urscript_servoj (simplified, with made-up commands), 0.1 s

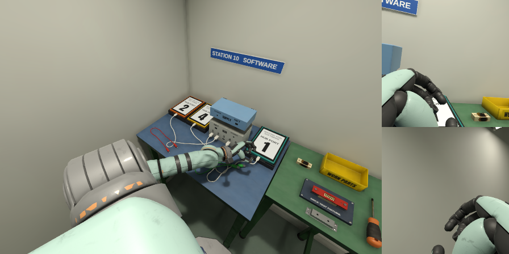R joints 14 49 -35 132 -6 -79 140, 474 -218 258, 77 34 -54, 61 -63 48, 14, tips 14 21 91, 14 58 91, 5 36 63. L joints 0 36 -14 100 44 -7 51, 492 253 131, 55 -71 -44, -84 -43 -33, 13, tips 14 -22 90, 14 -57 92, 6 -37 62. Torso joints 336. Base. Head 55 42. Camera 61 69 672, 40 62 -68, 82 -57 -4
right: servoj([0.2450, 0.8617, -0.6164, 2.2964, -0.1012, -1.3742, 2.4376])
right: rq_move(212)
right: set_thumb([0.014, 0.021, 0.091])
right: set_index([0.014, 0.058, 0.091])
right: set_middle([0.005, 0.036, 0.063])
left: servoj([-0.0072, 0.6276, -0.2508, 1.7428, 0.7649, -0.1171, 0.8825])
left: rq_move(214)
left: set_thumb([0.014, -0.022, 0.090])
left: set_index([0.014, -0.057, 0.092])
left: set_middle([0.006, -0.037, 0.062])
set_torso([0.336])
set_base([0.000, 0.000, 0.0000])
set_head([0.9669, 0.7251])

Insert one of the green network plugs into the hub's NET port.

right: servoj([0.2453, 0.8613, -0.6167, 2.2950, -0.1014, -1.3738, 2.4377])
right: set_thumb([0.014, 0.021, 0.090])
right: set_middle([0.005, 0.037, 0.062])
left: servoj([-0.0512, 0.6491, -0.2126, 1.7574, 0.6439, -0.3999, 1.1847])
left: rq_move(213)
left: set_thumb([0.014, -0.021, 0.090])
left: set_index([0.014, -0.058, 0.091])
set_head([0.9659, 0.7252])
